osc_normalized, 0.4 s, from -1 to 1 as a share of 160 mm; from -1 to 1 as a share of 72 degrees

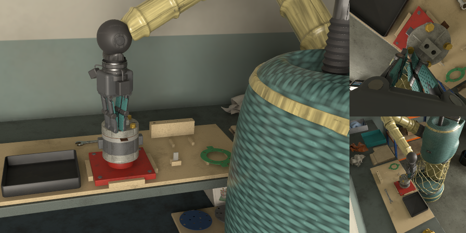R 604 39 182, 0 1 -100, -9 -100 -1, 12. Base. Camera -247 658 642, 66 -65 -38, -69 -72 3

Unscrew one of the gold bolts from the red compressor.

[0.056, 0.094, -0.001, 0.000, 0.006, -0.676, 0.51, 0.000, 0.000, 0.000]
